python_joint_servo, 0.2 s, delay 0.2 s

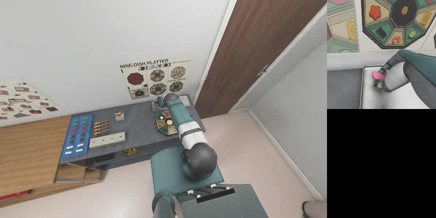R joints -5 92 58 -18 47, 763 96 19, 27 46 -84, 86 -51 0, 8, tips 15 31 124, 15 63 125, 7 45 62. Torso joints 865. Base. Camera 10 159 985, 55 -11 -83, -20 -98 0
arm.servo_j([-0.086, 1.614, 1.013, -0.316, 0.817])
arm.gripper.move(0.008)
arm.move_thumb(0.015, 0.031, 0.124)
arm.move_index(0.015, 0.063, 0.125)
arm.move_middle(0.007, 0.045, 0.062)
torso.move(0.865)
base.move(0.000, 0.000, 0.000)

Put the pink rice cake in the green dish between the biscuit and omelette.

arm.gripper.move(0.019)
arm.move_thumb(0.015, 0.023, 0.124)
arm.move_index(0.015, 0.070, 0.125)
arm.move_middle(0.006, 0.044, 0.069)
